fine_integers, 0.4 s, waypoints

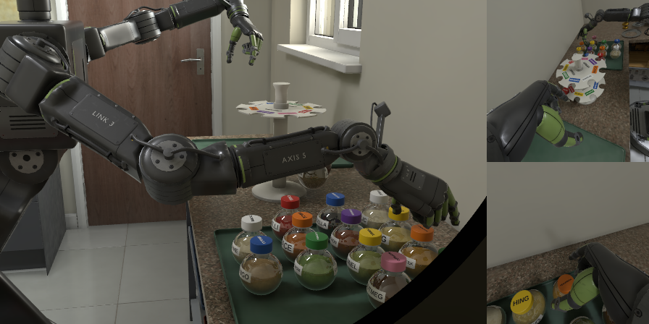R 731 -354 131, 37 44 -82, 77 -64 0, 59, tips 15 -4 124, 15 98 126, 7 43 74, -10 41 66, -22 39 60. L 513 378 340, -26 -22 -94, -64 77 0, 48, tips 15 -4 124, 15 -89 126, 7 -43 74, -10 -40 66, -22 -39 59. Base. Camera 264 -1141 489, 16 94 -29, 99 -17 0
73075,-35440,13145,-25187,-11770,-7900,5912,1508,-372,12407,1492,9758,12566,660,4321,7442,-991,4050,6601,-2150,3899,5957,51275,37842,33982,9495,-26469,1665,4754,1545,-368,12406,1488,-8912,12558,664,-4332,7419,-988,-4044,6575,-2161,-3926,5931,0,0,0

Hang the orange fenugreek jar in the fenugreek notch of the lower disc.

72807,-35516,12037,-25183,-11775,-7905,4193,1508,928,12507,1492,8658,12566,662,4324,7366,-996,4051,6597,-2066,3903,5923,51278,37868,33974,9499,-26470,1654,4748,1551,-295,12387,1489,-8962,12545,666,-4328,7356,-990,-4044,6552,-2097,-3938,5879,-2,12,-2
